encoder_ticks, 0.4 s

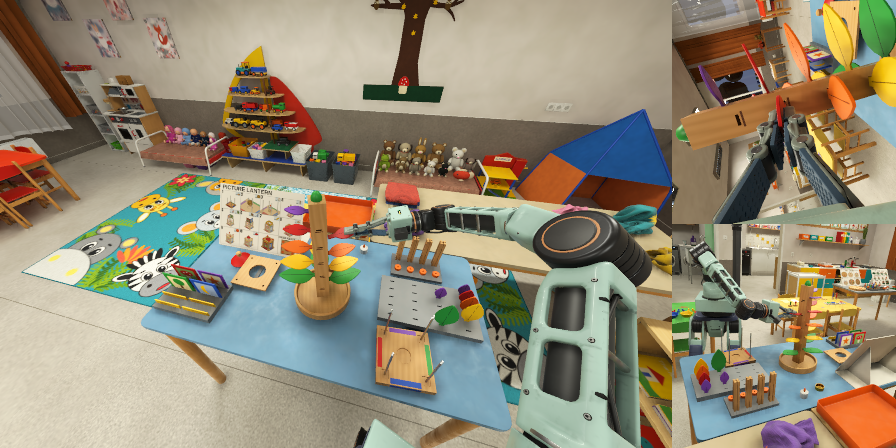R joints 5 64 40 76 42 74 -34, 457 413 325, -52 83 -21, 14 -16 -98, 3. Torso joints 388. Base. Camera -8 179 794, 65 40 -64, 52 -85 0
2108,2772,2499,2911,2530,2894,1658,3,388,0,0,2048

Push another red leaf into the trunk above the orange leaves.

2102,2770,2505,2932,2536,2870,1650,0,388,0,0,2048
